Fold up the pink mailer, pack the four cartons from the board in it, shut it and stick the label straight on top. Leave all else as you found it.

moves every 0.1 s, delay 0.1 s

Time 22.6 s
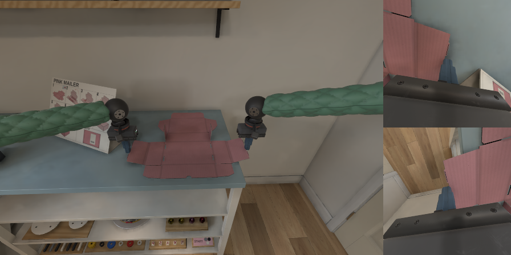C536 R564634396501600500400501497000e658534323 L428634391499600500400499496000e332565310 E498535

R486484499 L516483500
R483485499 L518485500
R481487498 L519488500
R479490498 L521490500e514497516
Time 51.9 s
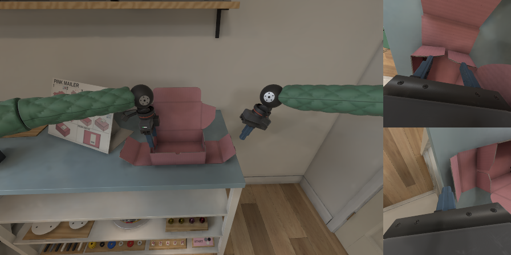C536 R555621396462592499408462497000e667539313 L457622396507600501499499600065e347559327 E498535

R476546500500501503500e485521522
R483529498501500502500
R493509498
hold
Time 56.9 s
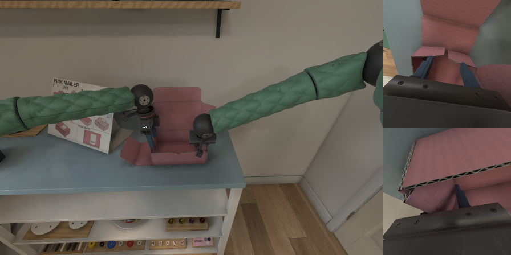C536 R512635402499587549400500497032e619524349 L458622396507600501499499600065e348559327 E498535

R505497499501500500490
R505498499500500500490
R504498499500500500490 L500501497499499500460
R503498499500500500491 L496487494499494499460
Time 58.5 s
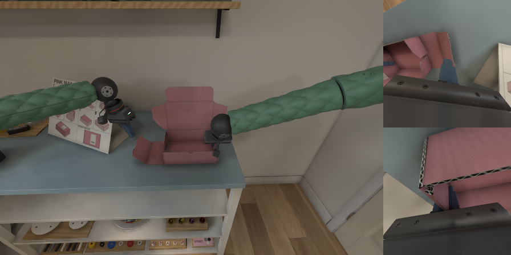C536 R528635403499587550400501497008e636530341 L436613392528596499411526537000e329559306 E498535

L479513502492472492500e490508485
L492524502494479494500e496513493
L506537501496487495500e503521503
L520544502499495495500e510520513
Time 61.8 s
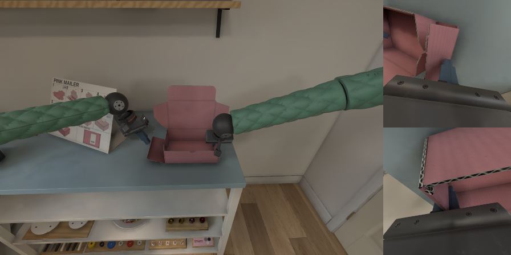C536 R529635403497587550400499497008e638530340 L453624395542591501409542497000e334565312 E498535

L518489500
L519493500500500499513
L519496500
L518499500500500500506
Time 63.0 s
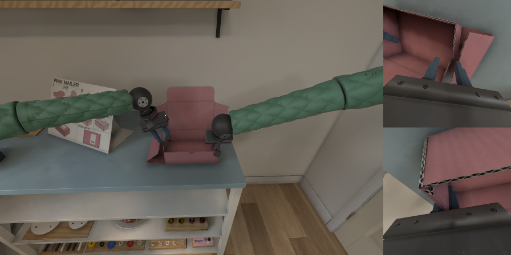C536 R529635403499587550400501497008e636530340 L471622397532595505405532498038e347561326 E498535

L506509505515498516500
L504511506516497516503
L502514505516496513500
L501516505516497510505e516503512
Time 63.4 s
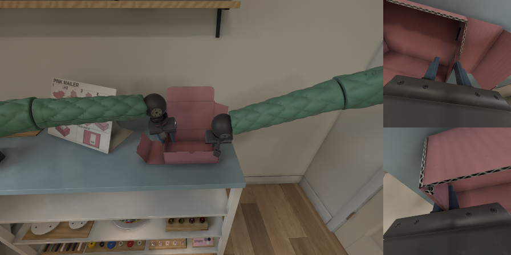C536 R528635403499587550400501497008e636530340 L474627399510596525401511499038e354557333 E498535

Re497503503 L500517505516498507500e511507509
L499515505515498504489e507511505
L497510502510499502500
L495502500504500501479
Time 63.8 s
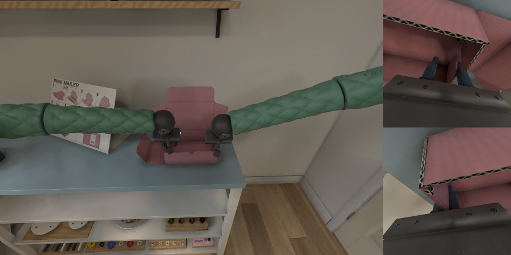C536 R528635403499587550400500497008e636530340 L474634402499588547400500496043e358559335 E498535

L494500498501500500500
L494499498500500500478
L495499499
L498499499
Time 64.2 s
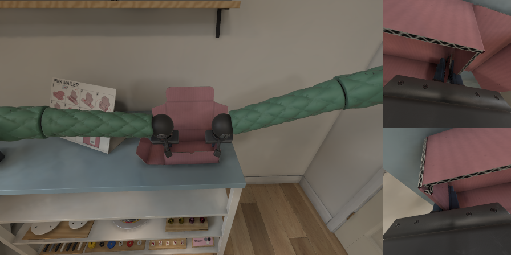C536 R528635403498587550400500496008e636530340 L472635402498587550400500496004e357559334 E498535

hold
R499498499500500500512 L500499498500500500518
R501498501 L498499498
R503499503 L497499499
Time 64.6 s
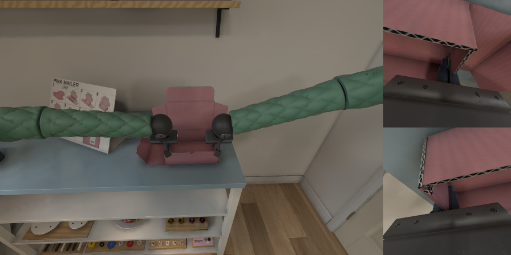C536 R529635403498587550400500496008e636530340 L471635402498587550400500496002e356559334 E498535

R505500502500501500497 L496499499
R505501500 L496500499
R503502499500500500500 L497502499
R501504499 L499504499
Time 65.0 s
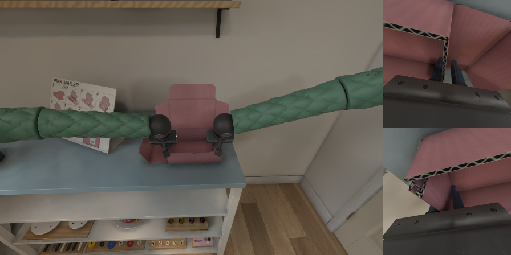C536 R530635404498587550400500497019e638530339 L469635402498587550400500496020e355560333 E498535

R500509499 L500508499
R500514499e494510507 L500511499
R501518500e492512508 L500513499
R501521500e494514507 L500517499
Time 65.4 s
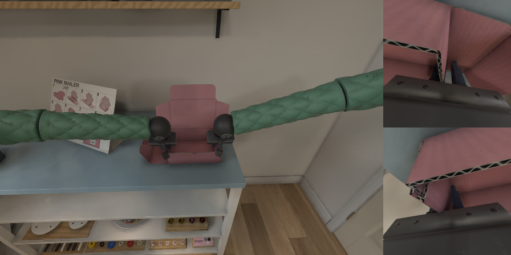C536 R530637404498587549400500496019e637531341 L469638402498587549400500496020e355561334 E498535

R501520501 L500516499
R501519501
hold
hold
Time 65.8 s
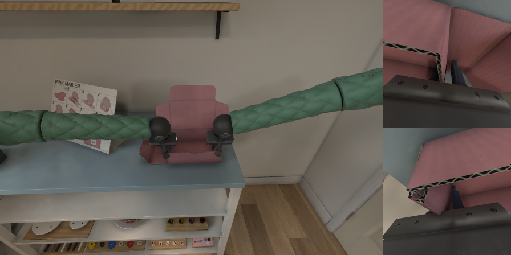C535 R530638405498589546400500496020e636531343 L469639404499588548400501496020e355562335 E498535

hold
hold
hold
R501515503 L500514499
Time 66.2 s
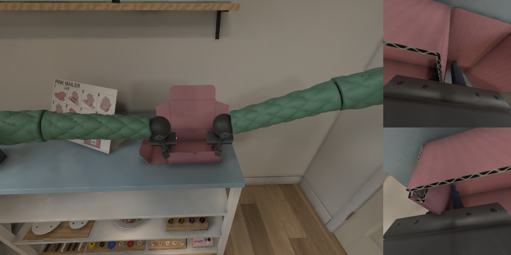C535 R530638405499589545400500496020e636531343 L469639404499588548400501496020e355562335 E498535

R500509503 L500507499
R500501503506500501506 L501500499503501501505e501499501
R498495503 L502493499e503497502
R498491502 L503489499e504495503
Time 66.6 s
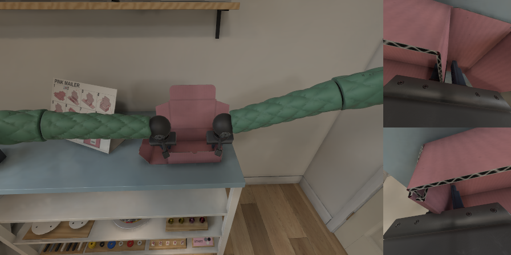C536 R530638404499589545400500496020e636531342 L469638403499588547400500496020e355561334 E498535

R498492499505500500500 L502490498
hold
hold
hold
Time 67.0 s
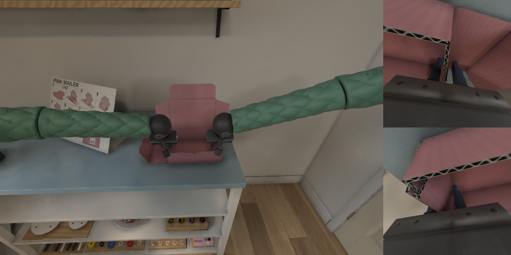C536 R529635404498587549400500496026e637530340 L470635402498587549400500497025e355559333 E498535

L500499499
hold
hold
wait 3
R499499499
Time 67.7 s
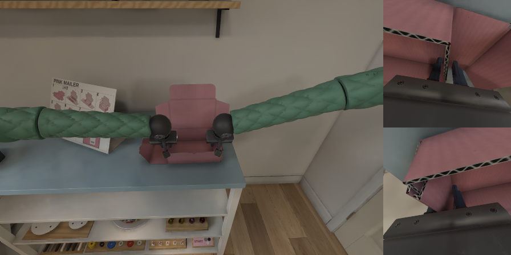C536 R529635404498587550400500496026e637530340 L470635402498587550400500497025e355559333 E498535

L499499499
R499499499
hold
hold
R502499501500500500496 L504496500500499500500
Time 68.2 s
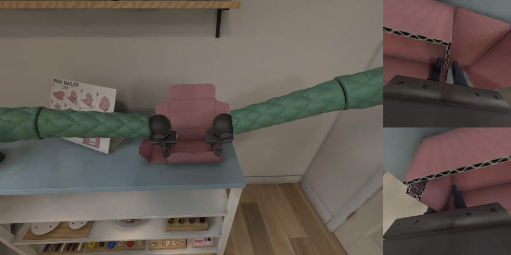C536 R529635404498587550400500496026e637530340 L470635402498587550400500497025e355559333 E498535

R505499502500500500490 L507490501
R505498502500500500490 L506475501498500500500
R503498500501500500491e498503502 L502462499496500500500e502482502
R502498499501500499492e496502503 L497456496494500500500e498478500
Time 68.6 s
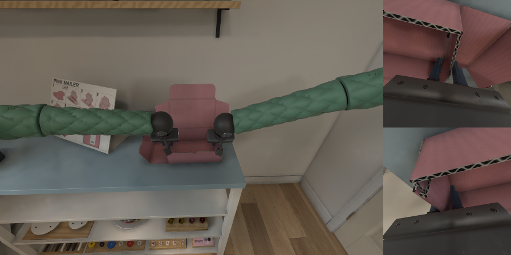C536 R530636405498587550400500496017e638530339 L472633402498587549400500496025e356557334 E498535

R501498498500500500495e497502503 L490460494491500498500e495481493
R499498499500500500495 L473472492485502494500
R499499499500500500495 L456485490480504489474
L446495489478504484500
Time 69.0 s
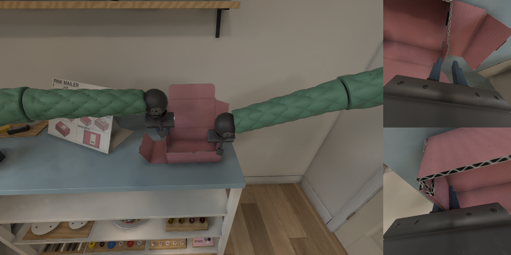C536 R531635405498587550400500496009e637530339 L467615400502593536400503497025e351549330 E498535

L446499489479502481500
L445500490483502482500e464517460
L449503492488502484500e471516463
L470518495493501488500e483519477
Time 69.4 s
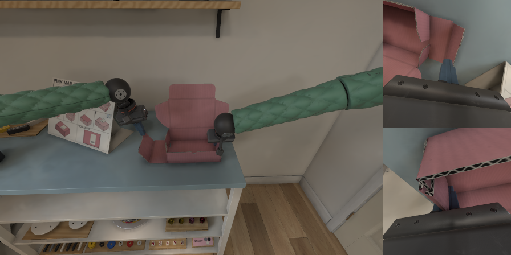C536 R531635405498587550400501496008e638530339 L445614396527596507404527498000e333555311 E498535

L496537498498500491500e498523496
L515548500500500494500
L523546500500500496500
L518528499
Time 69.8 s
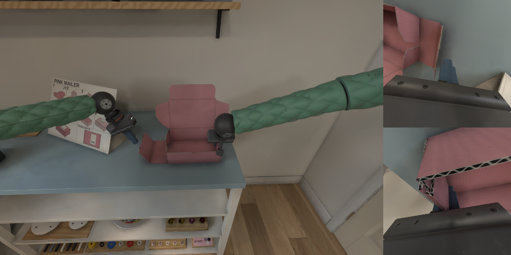C536 R531636405498587550400501496008e638530340 L439627396541591502409541497000e329563305 E498535

L506509499
hold
hold
hold
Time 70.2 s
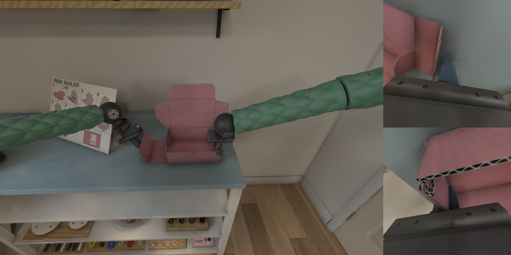C536 R531635405498587550400501496008e638530339 L443635395542591501409542497000e330567306 E498535

hold
R502499500 L502499500
R502499500 L503498500
hold
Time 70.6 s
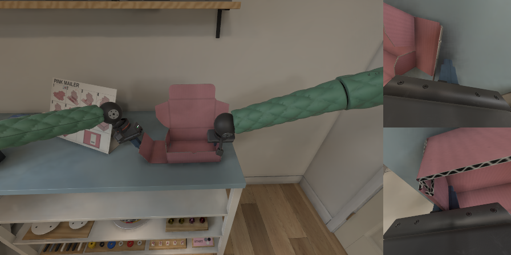C536 R531636405498587550400500496008e638530339 L443635396542591501409542497000e331567307 E498535

hold
hold
L488476499500500502500
L477454499500500503540e495480495
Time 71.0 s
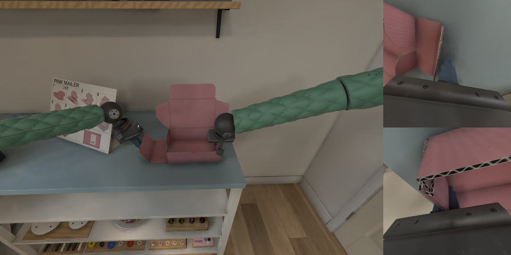C536 R531636405498587550400500496008e638530339 L443634395542591501409542497000e331567307 E498535

L478448499501503504540
L487455497502508506540
L502471497505517507540
L513487498507525508540
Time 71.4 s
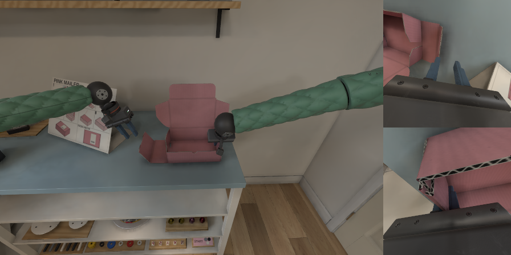C536 R531635405498587550400501496008e638530339 L435614396536593501407536505044e328558304 E498535

L520496498507528509528e520494528
R501499499 L523496498508529508500e520494527
L523496498508529508500e521496526
L523498498508529508500e522497526
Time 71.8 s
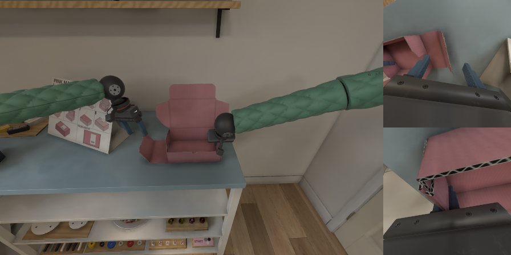C536 R531636405498587550400500496008e638530339 L443613395524597499414522547080e333555311 E498535

L523500499506529507500
L523501500505529506500
L523502501504529505500
L522503502503530506500e525501525
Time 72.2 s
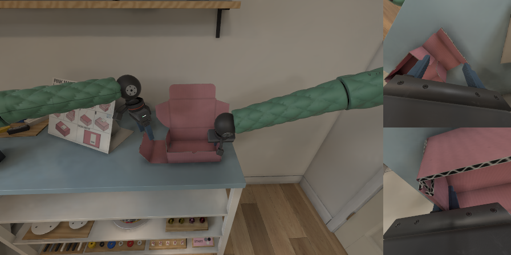C536 R531635405498587550400500496008e638530339 L453613395514599500441509580080e341553320 E498535

L521504502503530506500e524498523
L522506502503530505500e524500522
L520513501503526505500e524507521
L517523501502520505500e522511519
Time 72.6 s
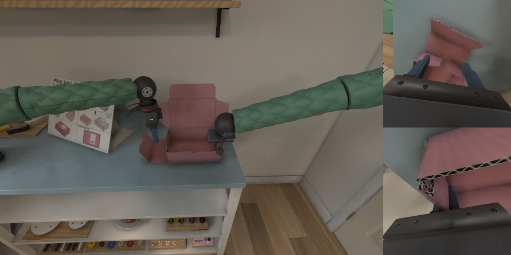C536 R531635405498587550400500496008e638530339 L462616396506600499481502598080e350552329 E498535

L512540500501512504500e520518516
L507550500500504503500e516525512
L506539500500500502500e514522510
L510521499e514512510
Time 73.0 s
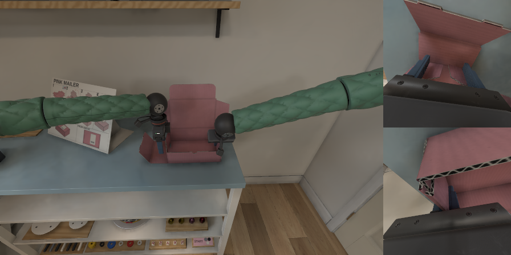C536 R531636405498587550400500496008e638530339 L467635397500600499496501600080e357559334 E498535

L517508499
L525501500
L529499501
L530499501501500500530
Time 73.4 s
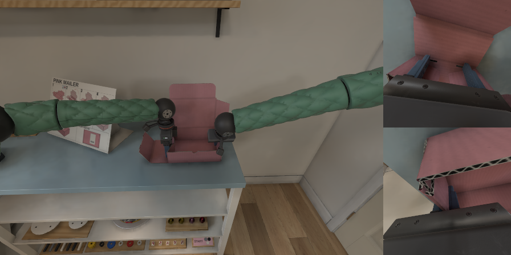C536 R531635405498587550400501496008e638529339 L473637397500600500496500600080e363561339 E498535

L526498500
L520498499
L510498499
hold
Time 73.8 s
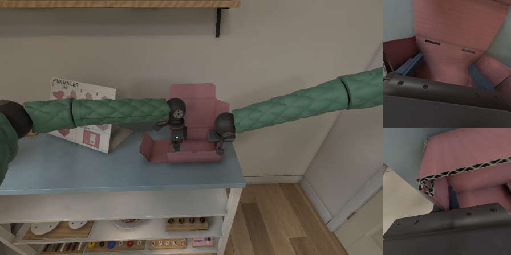C536 R531635405498587550400500496008e638529339 L485637397500600500496500600110e371562344 E498535

hold
L499499499
hold
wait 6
L499498499500500500490e504501502
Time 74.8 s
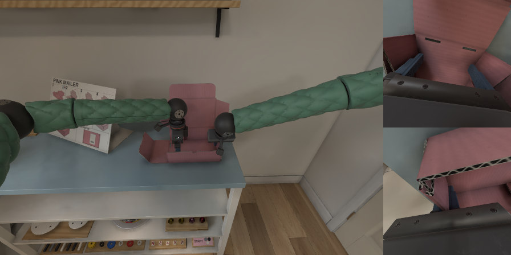C536 R531635405498587550400500496008e638529339 L485638397500600500496500600110e372562344 E498535

L493498499500500500490e498499499
L486499499500500500490
L478499498500500500490
L474497498500500500490
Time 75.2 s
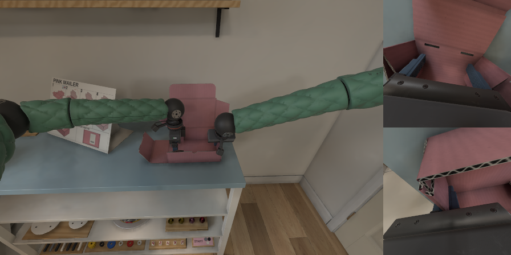C536 R531635405498587550400500496008e638529339 L481638397500600500496500600092e370561343 E498535

L473498498500500500484
L476497497
L480491498
L484482499500500499500e490493493
